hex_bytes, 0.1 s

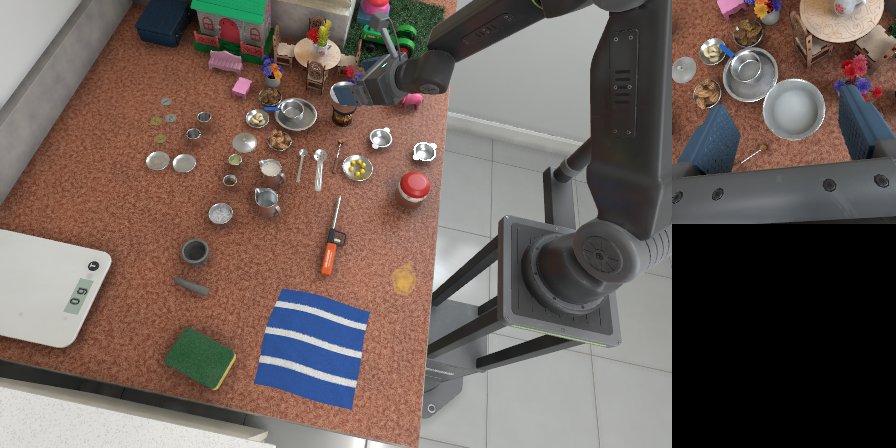R 110 608 619, -62 63 47, 60 0 80, 86. Camera 741, 10 89 44, 99 -11 0

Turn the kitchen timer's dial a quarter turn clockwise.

7CB7D47AB89979C77514C
